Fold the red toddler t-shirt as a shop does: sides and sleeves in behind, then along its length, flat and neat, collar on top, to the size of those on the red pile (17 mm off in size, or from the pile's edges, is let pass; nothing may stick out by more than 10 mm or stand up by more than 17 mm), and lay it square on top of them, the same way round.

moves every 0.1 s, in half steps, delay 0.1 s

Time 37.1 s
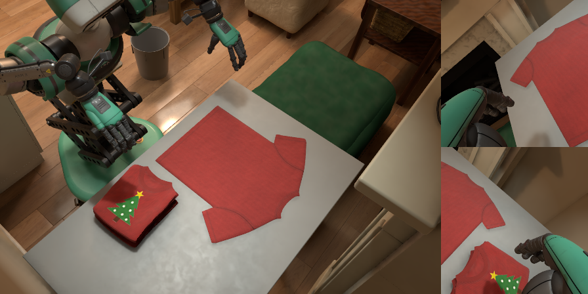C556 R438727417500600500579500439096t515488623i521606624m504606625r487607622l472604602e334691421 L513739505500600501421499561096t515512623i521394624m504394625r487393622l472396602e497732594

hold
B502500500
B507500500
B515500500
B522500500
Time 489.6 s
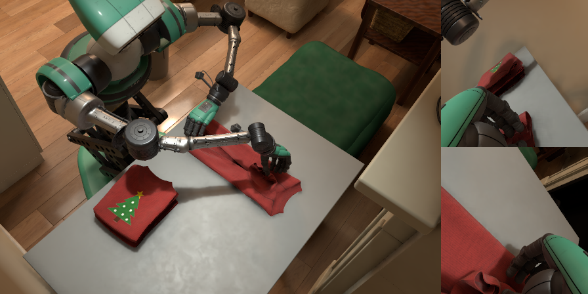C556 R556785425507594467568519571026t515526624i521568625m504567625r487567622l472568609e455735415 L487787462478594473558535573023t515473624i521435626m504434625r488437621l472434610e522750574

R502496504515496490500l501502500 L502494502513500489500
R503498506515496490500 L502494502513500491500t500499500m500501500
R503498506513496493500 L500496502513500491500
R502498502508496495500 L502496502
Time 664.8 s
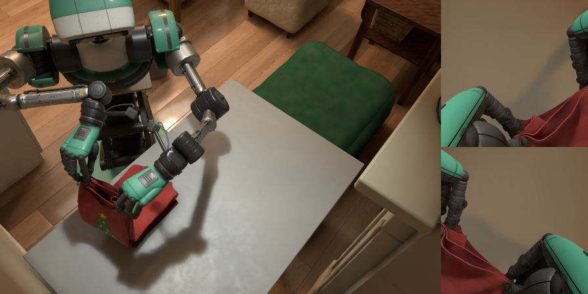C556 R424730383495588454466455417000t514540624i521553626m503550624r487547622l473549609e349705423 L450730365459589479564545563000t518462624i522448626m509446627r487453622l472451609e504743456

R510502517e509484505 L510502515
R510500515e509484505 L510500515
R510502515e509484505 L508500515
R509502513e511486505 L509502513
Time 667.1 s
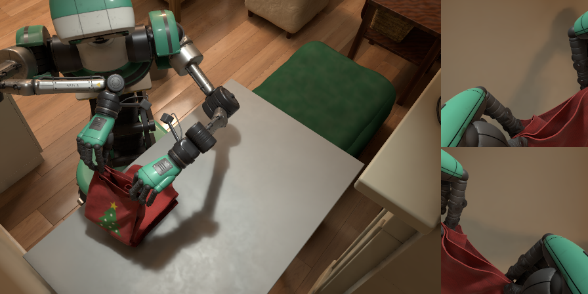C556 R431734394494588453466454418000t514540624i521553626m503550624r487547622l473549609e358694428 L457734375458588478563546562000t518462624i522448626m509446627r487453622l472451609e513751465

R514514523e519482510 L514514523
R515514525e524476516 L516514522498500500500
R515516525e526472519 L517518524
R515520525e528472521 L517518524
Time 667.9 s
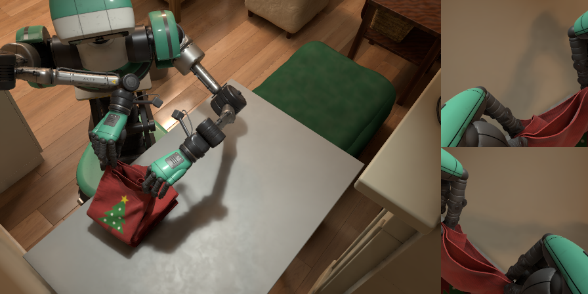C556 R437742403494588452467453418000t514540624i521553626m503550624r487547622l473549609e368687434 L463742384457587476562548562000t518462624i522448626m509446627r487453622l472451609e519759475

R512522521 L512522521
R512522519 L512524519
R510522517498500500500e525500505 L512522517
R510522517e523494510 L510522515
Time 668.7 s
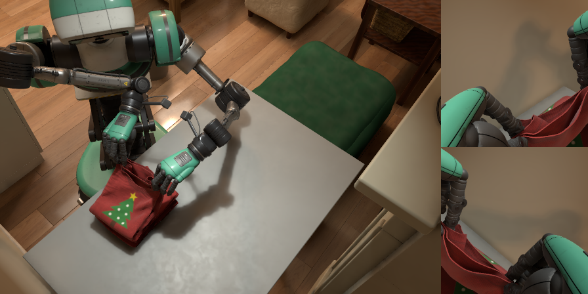C556 R441751409494587451467452419000t514540624i521553626m503550624r487547622l473549609e378687436 L467751390456587476563549561000t518462624i522448626m509446627r487453622l472451609e523765484

R505510508 L505510508
L502504504
hold
hold
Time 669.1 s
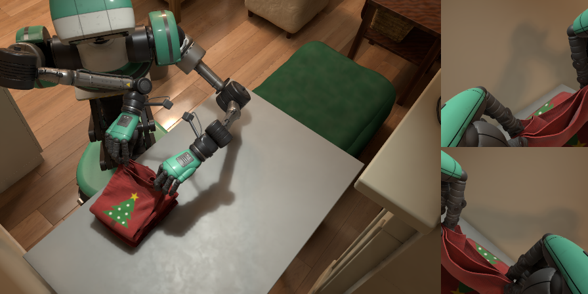C556 R442752410494587451467452419000t514540624i521553626m503550624r487547622l473549609e379687435 L468753391456587476563549561000t518462624i522448626m509446627r487453622l472451609e523765485

R498500500
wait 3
Le507492505
Le517476510
Le526464515
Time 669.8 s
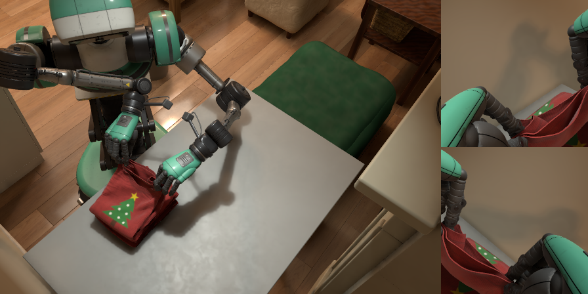C556 R442753410494587451467452419000t514540624i521553626m503550624r487547622l473549609e379687435 L468753391456587476563548561000t518462624i522448626m509446627r487453622l472451609e525763486

L500498500e528458515
Le526462513
hold
hold
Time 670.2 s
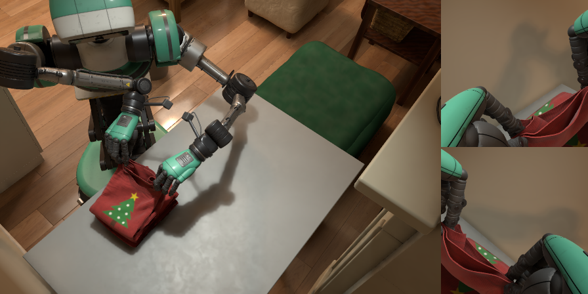C556 R442753410494587451467452419000t514540624i521553626m503550624r487547622l473549609e379687435 L468753391456587476563548561000t518462624i522448626m509446627r487453622l472451609e529756488

hold
hold
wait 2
R502504504498500502500 L502504504
R505510508 L505508508
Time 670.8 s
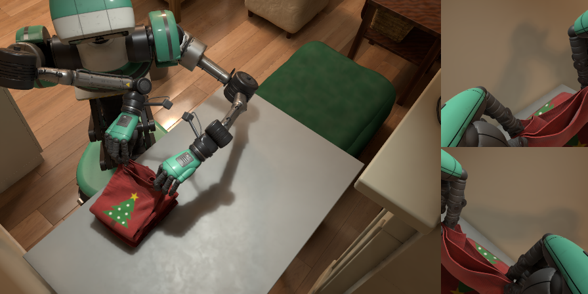C556 R442753410493587451467452419000t514540624i521553626m503550624r487547622l473549609e379687435 L468753391456587476563548561000t518462624i522448626m509446627r487453622l472451609e529757489

R507514509 L507512511
R505516510 L507516511
R505518510 L505520510
R505520512 L505520510
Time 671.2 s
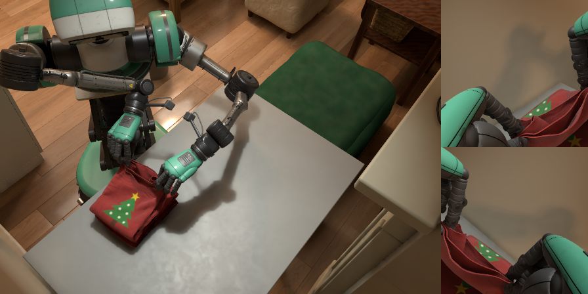C556 R443756412493587451467451419000t514540624i521553626m503550624r487547622l473549609e382689435 L469756393456587476563549561000t518462624i522448626m509446627r487453622l472451609e530758492

R505520512 L507520511
R505522512e513520491 L507520511
R507522511e513526487 L507522509
R507524511e512530485 L505524510
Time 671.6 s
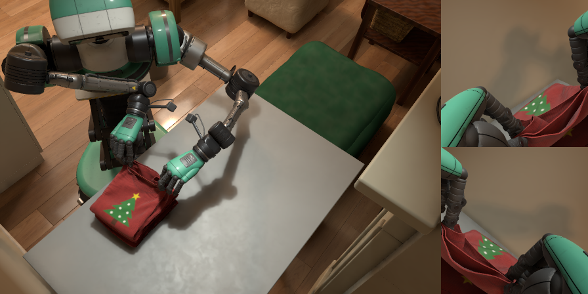C556 R444761414493587451467451419000t514540624i521553626m503550624r487547622l473549609e386693434 L471761395456587476563549561000t518462624i522448626m509446627r487453622l472451609e531759495

R505522510e511528487 L505524510
R503520510e509528487 L505520510
R503520508e509526489 L505520508
R503518508e509528489 L503518506
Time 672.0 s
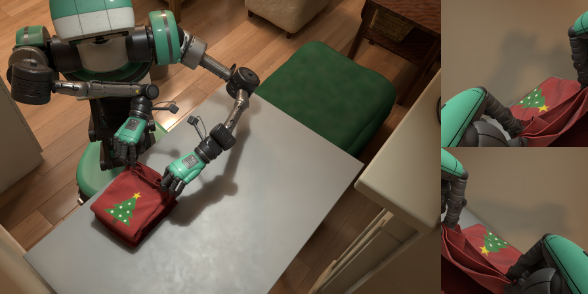C556 R445765416493587451467451419000t514540624i521553626m503550624r487547622l473549609e388699431 L472765397456587476563549561000t518462624i522448626m509446627r487453622l472451609e532760498

R503516506e509526491 L503518506
R503516506e503522490 L503514506
L502508504
R500504502
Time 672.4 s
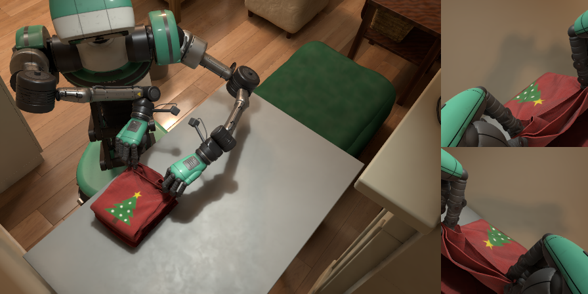C556 R446768417493587451467451419000t514540624i521553626m503550624r487547622l473549609e389703429 L472768398456587476563549561000t518462624i522448626m509446627r487453622l472451609e532761500

hold
hold
hold
L500500500
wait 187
R498486496500500498500 L498486496500498498500
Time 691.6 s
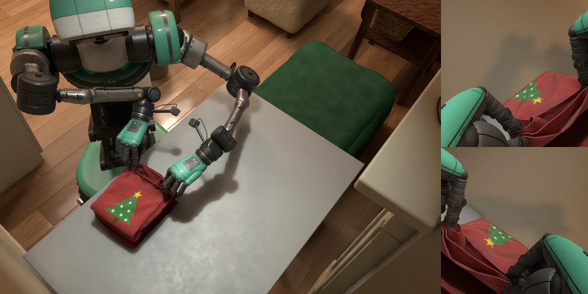C556 R446768417493587451467451419000t514540624i521553626m503550624r487547622l473549609e389703430 L472768398456587476563549561000t518462624i522448626m509446627r487453622l472451609e532761500

R495474492 L495474490
R493466489e483470508 L493466489
R491468489e486456518 L491468489
R491468487e484448524 L491468487
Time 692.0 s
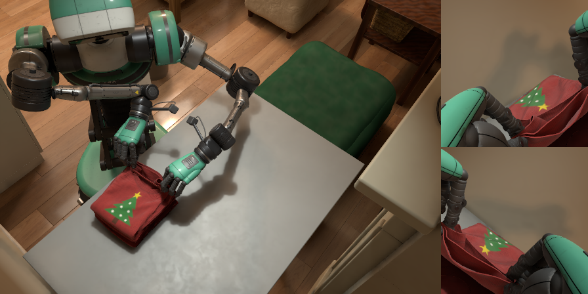C556 R445763415494587451467451419000t514540624i521553626m503550624r487547622l473549609e386698431 L471763396457587476562548562000t518462624i522448626m509446627r487453622l472451609e531759496

R491466487e482452522 L490466485
R490464485e477464514 L490464485
R488464483e473474507 L488462483
R486466481 L488466481
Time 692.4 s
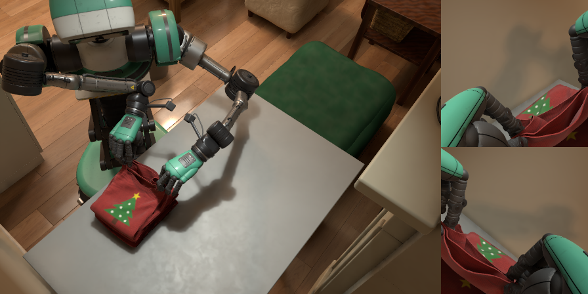C556 R442755411494587451467451419000t514540624i521553626m503550624r487547622l473549609e382690434 L469755392457587476562548562000t518462624i522448626m509446627r487453622l472451609e530757491

R486462479 L486462479
R486460477 L486462479
R486460477 L484460478
R483460474502500498500 L483460474500500500500
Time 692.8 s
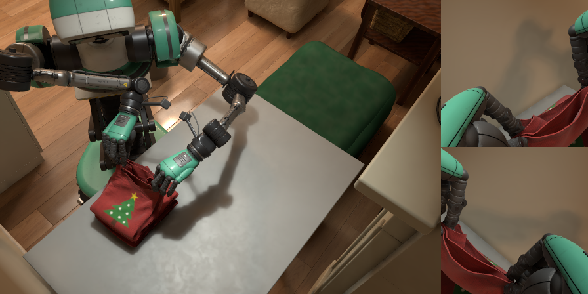C556 R440748407494587451467452419000t514540624i521553626m503550624r487547622l473549609e375687434 L466748388457587476563548562000t518462624i522448626m509446627r487453622l472451609e527755484

R481460472 L479458472e484474460
R479462470 L477460470502500500500
R476462468 L476462468502500498500
R476464466502500500500e458488506 L478466466
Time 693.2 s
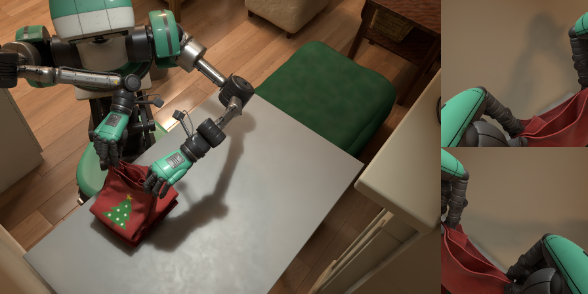C556 R436740401494587452466453419000t514540624i521553626m503550624r487547622l473549609e367685434 L462741382458588477563546562000t518462624i522448626m509446627r487453622l472451609e523750476

R474466465502500498500 L476466464
R474468463 L474468465502500500500
R474470463 L472468463
R474472463502500500500 L474472463
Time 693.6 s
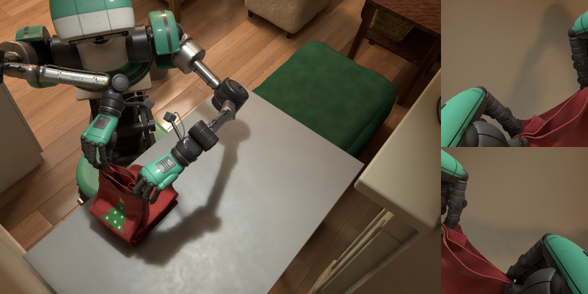C556 R430733392495588453466454418000t514540624i521553626m503550624r487547622l473549609e359684435 L456733373458588478563545563000t518462624i522448626m509446627r487453622l472451609e517745467

R474474463 L474476463
R474478463 L474478463
R474480465 L474480463
R474482467 L474482465
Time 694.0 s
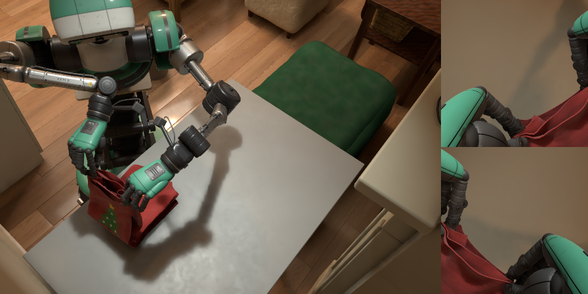C556 R425730385495588454466455418000t514540624i521553626m503550624r487547622l473549609e352685435 L452730367458588479563545563000t518462624i522448626m509446627r487453622l472451609e510740460

R474484467 L474484467
R474488467 L474488469
R476492468 L476492468
R476494468 L478494468
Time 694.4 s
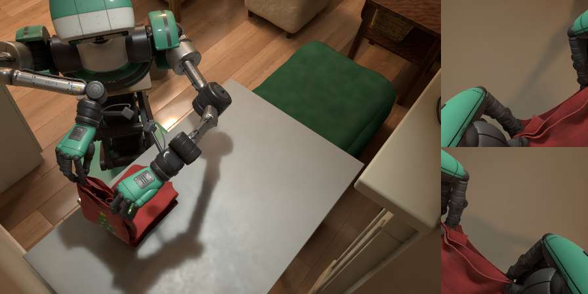C556 R420727378495588453466455418000t514540624i521553626m503550624r487547622l473549609e347686435 L446727360458588478563545563000t518462624i522448626m509446627r487453622l472451609e502735455

R479494470 L479496470
R479496472 L479494472
R479496474 L479496472
R479496474 L479496472
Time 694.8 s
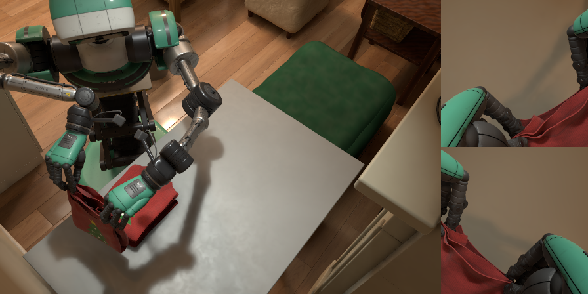C556 R415726372495588453466455418000t514540624i521553626m503550624r487547622l473549609e343688435 L442726353458588478563546563000t518462624i522448626m509446627r487453622l472451609e495731451

R481498476 L481500476
R488498485 L488498485
R495498494
L500498500500500500500
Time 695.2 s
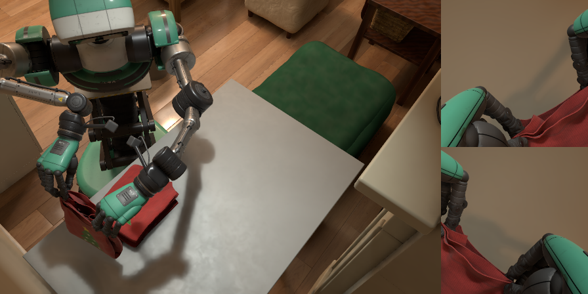C556 R413726369495588453466455418000t514540624i521553626m503550624r487547622l473549609e341689434 L439726350458588478563546563000t518462624i522448626m509446627r487453622l472451609e489728449

hold
hold
hold
hold
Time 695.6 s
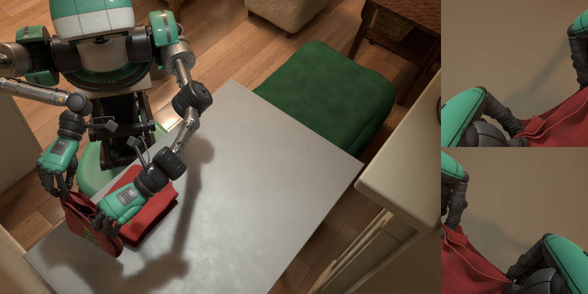C556 R413726369495588453466455418000t514540624i521553626m503550624r487547622l473549609e341689434 L440726350458588478563545563000t518462624i522448626m509446627r487453622l472451609e489728449

hold
hold
L500498502
hold
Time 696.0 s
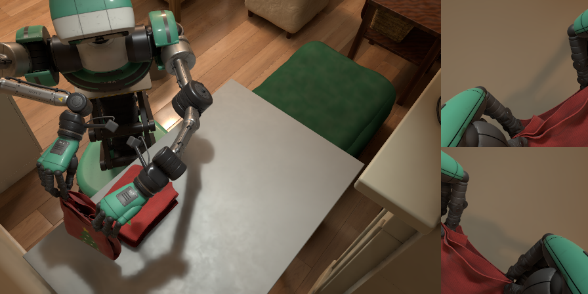C556 R413726369495588453466455418000t514540624i521553626m503550624r487547622l473549609e342689434 L440726350458588478563545563000t518462624i522448626m509446627r487453622l472451609e489728449

hold
hold
hold
hold
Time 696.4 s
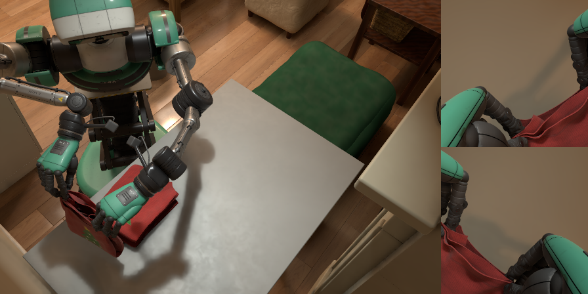C556 R413726369495588453466455418000t514540624i521553626m503550624r487547622l473549609e342689434 L440726350458588478563545563000t518462624i522448626m509446627r487453622l472451609e489728449

hold
hold
hold
R500510502500500498500 L500508504502500500500
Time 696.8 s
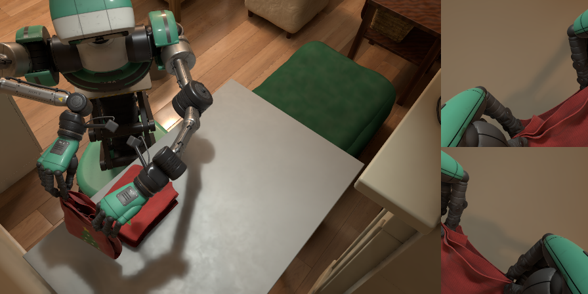C556 R413726369495588453466455418000t514540624i521553626m503550624r487547622l473549609e342689434 L440726350458588478563545563000t518462624i522448626m509446627r487453622l472451609e489728449

R502520504 L503518506
R505524508 L505524508
R505520510 L505520510500502500500
R507514511 L507514511
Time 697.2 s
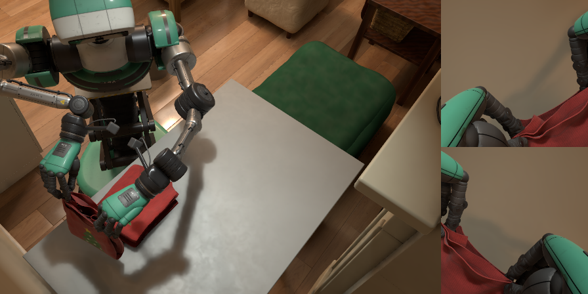C556 R414731370496588453466455418000t514540624i521553626m503550624r487547622l473549609e342690433 L441731352458589479564545563000t518462624i522448626m509446627r487453622l472451609e492732450

R507510513 L509508513
R512506517e512492503 L512504517e527510511
R514504521 L516504520
R517502524 L519504524
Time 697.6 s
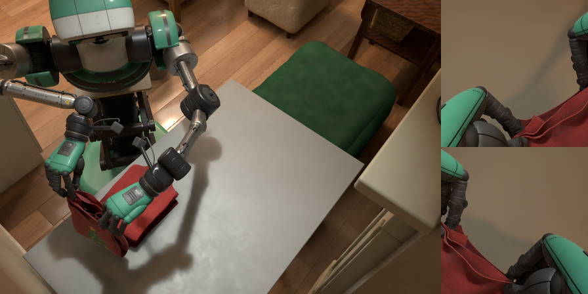C556 R416732373496588453466455418000t514540624i521553626m503550624r487547622l473549609e344689433 L443732354459589479564545563000t518462624i522448626m509446627r487453622l472451609e497735452

R519504526 L519504524
R517504526 L517502524
R517504526 L517502524500500500500
R517502526 L519500526
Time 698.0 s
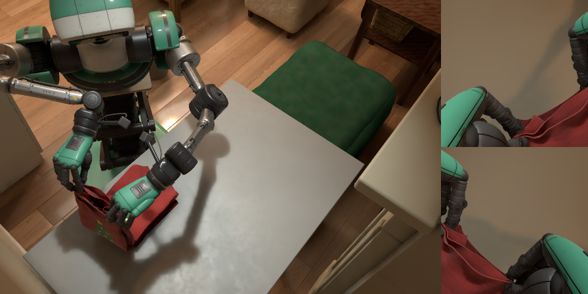C556 R420733378496588453466455418000t514540624i521553626m503550624r487547622l473549609e347689433 L446733359458589479564545563000t518462624i522448626m509446627r487453622l472451609e503738455

R519502526 L519502528
R519502528 L519502528
R519502528 L519502528
R519502528 L519502528
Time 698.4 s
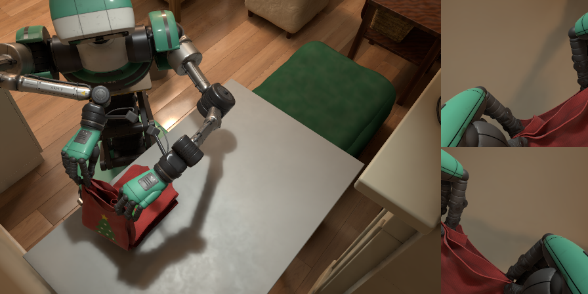C556 R424734384496588453466455418000t514540624i521553626m503550624r487547622l473549609e350688433 L450734365458588479564545563000t518462624i522448626m509446627r487453622l472451609e509741459

R519502530e523490504 L519502530
R519504530 L519504530
R517506530 L519504530
R517510528 L519508528
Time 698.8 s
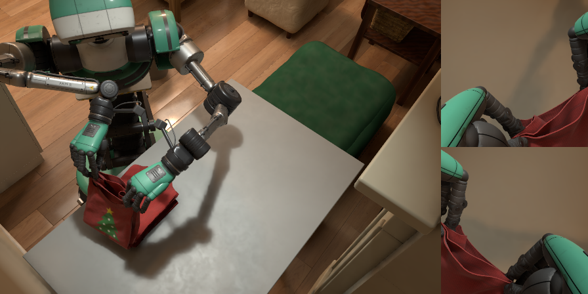C556 R428735390496588453466455418000t514540624i521553626m503550624r487547622l473549609e355687433 L455735372458588479564545563000t518462624i522448626m509446627r487453622l472451609e514744464

R519514528 L519514528
R519516528500500502500 L521518528498500500500
R519520528498500502500 L519520528
R519522528 L519520528
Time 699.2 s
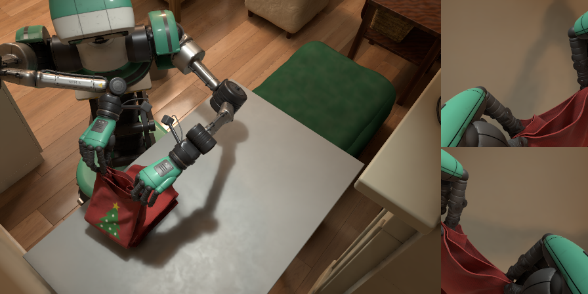C556 R432739396495588452466454418000t514540624i521553626m503550624r487547622l473549609e360687433 L458739377458588478563546562000t518462624i522448626m509446627r487453622l472451609e519748469

R517524528e530498503 L517522526
R517524526e531488511 L517524524498500502500e524512532
R515522525498500502500e532482517 L517524524e522512532
R514522523e532490513 L517522524
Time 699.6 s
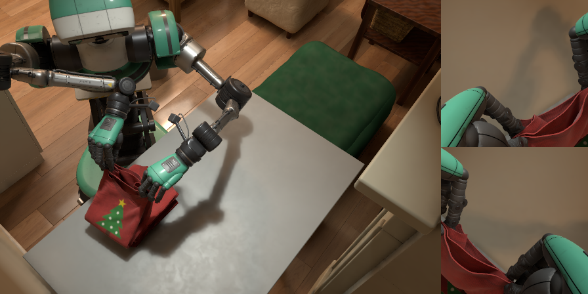C556 R435743400495587452466453418000t514540624i521553626m503550624r487547622l473549609e367685434 L461743382457588477563547562000t518462624i522448626m509446627r487453622l472451609e523751476

R513526523e529500505 L514524523
R512526521 L512526521
R512526521 L512526519498500500500
R512526521498500500500 L512528519
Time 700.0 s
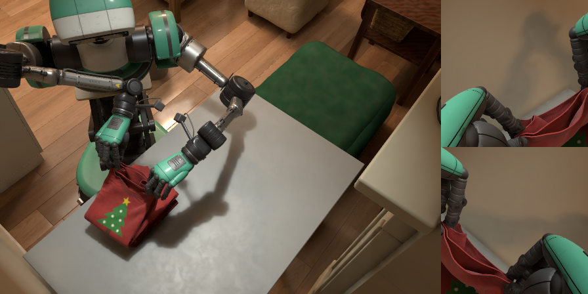C556 R438749405494587451467453419000t514540624i521553626m503550624r487547622l473549609e372686435 L464748386457587477563547562000t518462624i522448626m509446627r487453622l472451609e526754482

R510526519 L512526519
R510526517 L510524517
R510526515 L510524517
R510524515 L510526515
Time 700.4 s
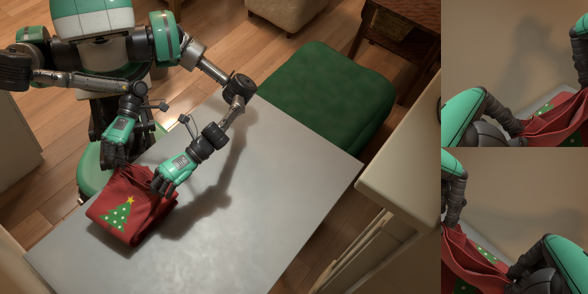C556 R440754408494587451467452419000t514540624i521553626m503550624r487547622l473549609e377688434 L466754389457587476563547562000t518462624i522448626m509446627r487453622l472451609e528757487

R508522515 L510524515
R508524515 L507524513
R507524513 L505522512
R507522511 L507522511
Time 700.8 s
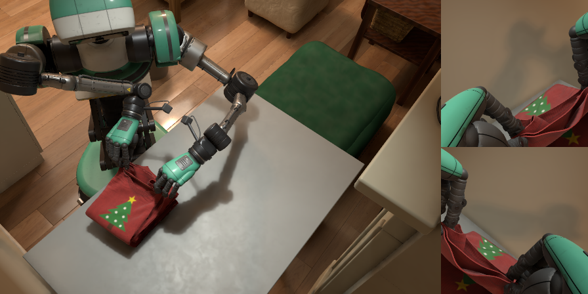C556 R442759411494587451467452419000t514540624i521553626m503550624r487547622l473549609e382691433 L468759392457587477563547562000t518462624i522448626m509446627r487453622l472451609e530758491

R505522510 L507522511
R505522512 L507522511
R505520512 L505522512
R505520510e513524491 L505520510
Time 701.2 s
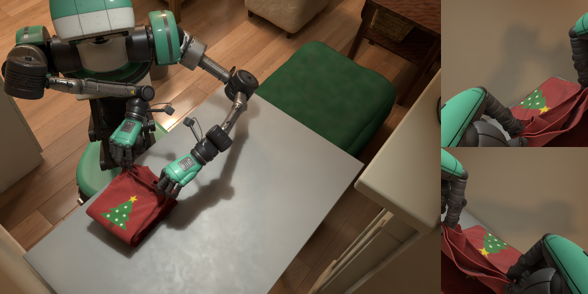C556 R443764413494587451467452419000t514540624i521553626m503550624r487547622l473549609e385694433 L469764394457587477563547562000t518462624i522448626m509446627r487453622l472451609e531760494

R505520510e510532485 L505520510
R505520510e511530487 L505520510
R505518510e511526491 L505518510
R503512508e505516493 L503512506
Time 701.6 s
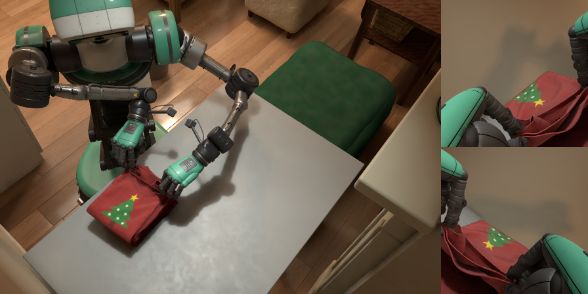C556 R444768415494587451467452419000t514540624i521553626m503550624r487547622l473549609e387699431 L470768396457587477563548562000t518462624i522448626m509446627r487453622l472451609e531761497

hold
hold
hold
hold
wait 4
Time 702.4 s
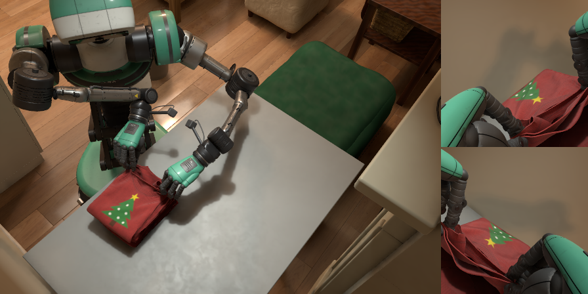C556 R444769415494587451467452419000t514540624i521553626m503550624r487547622l473549609e387700430 L471768396457587477563548562000t518462624i522448626m509446627r487453622l472451609e531761498

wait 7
R500502500e499512494 L502502502
R500504502502502502500e501518492 L502506502
R500506502e497520488 L502508502
R500504504e499520490 L502506502
R500506504e499516492 L502506504
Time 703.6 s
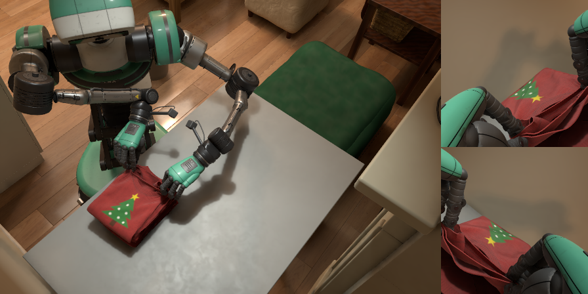C556 R444770415493587452466452419000t514540624i521553626m503550624r487547622l473549609e387704428 L471770397457587477563548562000t518462624i522448626m509446627r487453622l472451609e531761499

R500504504502500498500e500510496
R502504502e498506496 L500504502502502498500
hold
R500500500
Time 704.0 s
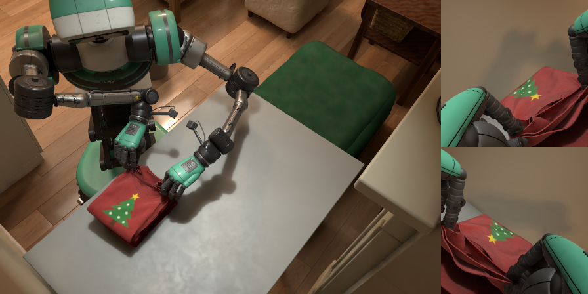C556 R445771416494588452466453418000t514540624i521553626m503550624r487547622l473549609e387706428 L471771397457588478563547562000t518462624i522448626m509446627r487453622l472451609e531761498

hold
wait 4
R500498504504498500500t505535481 L502498502502500498500
R501498506508496499500t504526488i499483493m502498498r500505501l499505501e494486505 L502498504503502494500t501473487i497515493m496510494r500495500l499495501
R501498506510494499500t502504497i500502499m501510500r500510500l498514501 L504498504505504491500t498494497i499498499m496497497r500490501l498485501
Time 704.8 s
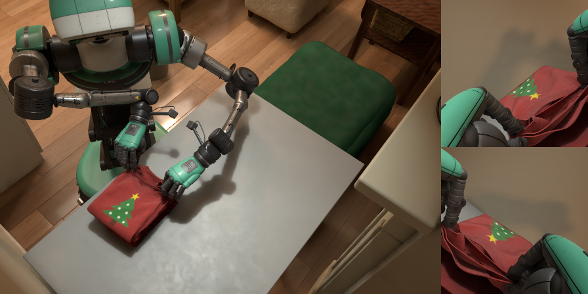C556 R445770416495589454467456417000t515541624i523553627m503551624r487548622l472550610e386704428 L472770397459589479565545562000t518462624i521448626m508446627r487452622l472450610e531761498

R500498504512496497500t500485500i499514499m501518501r499520500l499520500e488480505 L504498504507504489500t498512500i499490499m496486498r499481500l499477501
R500498504512496497500t500480501i496518500m500517501r500516500l500515500 L504498504507504489500t498516501i501484500m498485499r500485500l501484499
R501498506512496497500t500480502i497517499m500512501r501508499l501507499 L502498504507504489500t498517501i501483499m499487500r501492499
R501498508512496499500t500492500i499507499m500504500r501506500l501505499 L504498504507504491500t499508500i501490500m500495500r501493500l501497499
